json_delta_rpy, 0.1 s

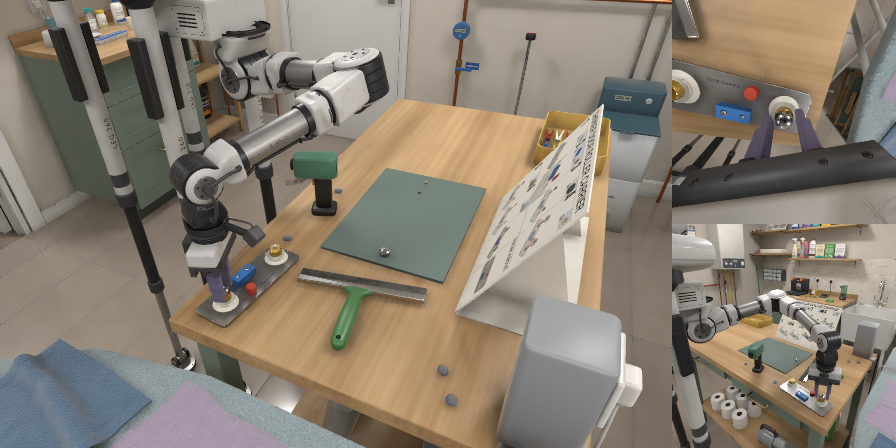R 474 -429 55, 0 0 -100, 40 -92 0, 31. Base. Camera 964 -861 628, -41 70 -58, 88 48 -3

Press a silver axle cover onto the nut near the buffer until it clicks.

{"arm": {"position": {"x": 0.2, "y": -0.1, "z": 1.0}, "grip": 0.29}}
